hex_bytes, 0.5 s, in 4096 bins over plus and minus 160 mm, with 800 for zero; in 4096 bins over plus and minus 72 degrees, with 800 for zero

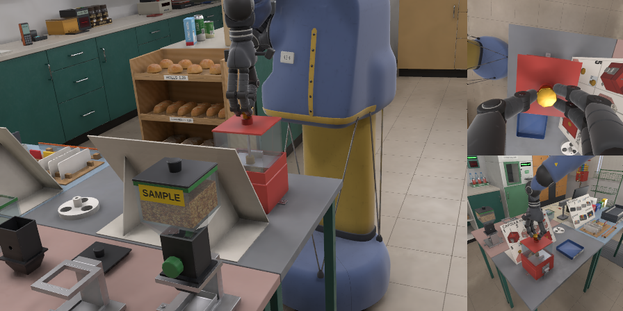R 3 377 1323, 0 100 0, -38 0 -92, 27, tips 0 -25 176, 15 24 176, -15 26 177. Base. Camera 654, -3 36 93, 100 9 0

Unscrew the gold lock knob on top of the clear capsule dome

7FA8057FF7FA7FC7CEE9A80072B86B80088D8398008AC848800800800
